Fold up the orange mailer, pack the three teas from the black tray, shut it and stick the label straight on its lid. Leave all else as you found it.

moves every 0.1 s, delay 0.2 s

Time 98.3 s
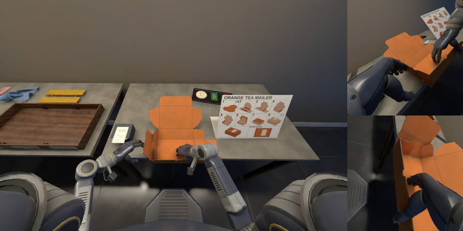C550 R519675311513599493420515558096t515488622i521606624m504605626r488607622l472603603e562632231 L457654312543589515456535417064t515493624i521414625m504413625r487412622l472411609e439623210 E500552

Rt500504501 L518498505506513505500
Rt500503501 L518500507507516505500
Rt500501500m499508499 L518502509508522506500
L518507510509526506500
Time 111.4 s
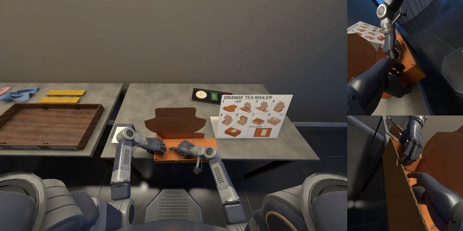C550 R511685324476596514417472547000t533578594i530615619m505540564r490538558l478538555e556632233 L476675320508600501400508498041t515474624i521419625m504417625r487421622l473428609e453634249 E500552

Ri496474507
Ri496473507 L498501501t500497500l500501500
Ri496472507 Lt499497500
hold
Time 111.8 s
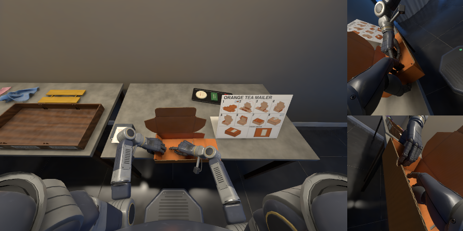C550 R511684324476596514417472547000t533578594i529614620m505540564r490538558l478538555e556632233 L475675320505600500400505498037t516470624i521419625m504417625r487421622l472427609e454634249 E500552

Ri496471507 Lt500497500l500501500
Ri496470507 Lt500497500
Ri496469507 Lt500497500
Lt501489498i500509500m500509500
Ri496469506 Lt506467486i502507502m499507503
Ri496469506 L500501501i502516498m500515496
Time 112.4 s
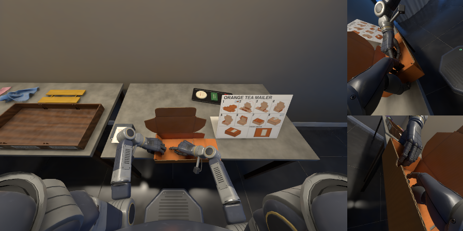C550 R511684324475596514417472547000t533578594i529612620m505540564r490538558l478538555e556632233 L475675320505600500400505498033t515466625i521419625m504417625r487421622l473427609e454634249 E500552

Ri496469506 Lt505471486i503516497m500515495
Li502516497m501515495
Ri496470506 Lm500511498
Li500509499m500507499
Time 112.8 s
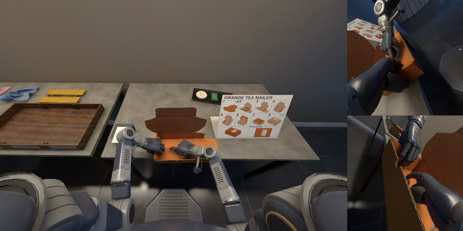C550 R512684324475596514417471547000t533578594i529610621m505540564r490538558l478538555e557632233 L475676320505600500400505497019t516459624i523426626m503425625r487422622l473428609e454634249 E500552

Lt504473486
hold
hold
L504497500
Ri496471506 L504495500
